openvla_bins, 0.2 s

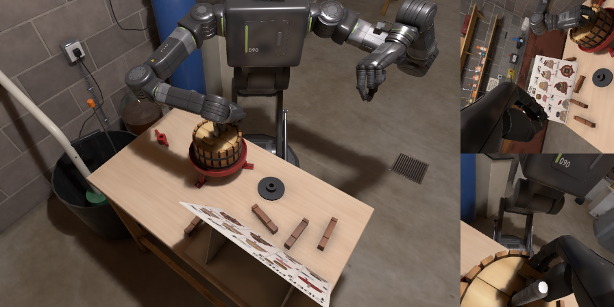R -13 -100 1061, -10 53 85, 56 -67 48, 13, tips 16 32 124, 23 60 125, 6 59 125, -10 43 56, -22 42 51. L 373 -156 813, 5 93 36, 95 -15 26, 0, tips 15 -43 123, 24 -50 125, 6 -51 125, -10 -41 60, -21 -40 54. Base. Camera 949, -3 -63 -78

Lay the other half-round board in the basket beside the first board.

129 129 129 128 128 128 0 127 129 127 128 128 128 128 128 128 128 128 128 128 128 128 128 128 128 128 128 128 0 128 128 128 128 128 128 128 128 128 128 128 128 128 128 128 128 128 128
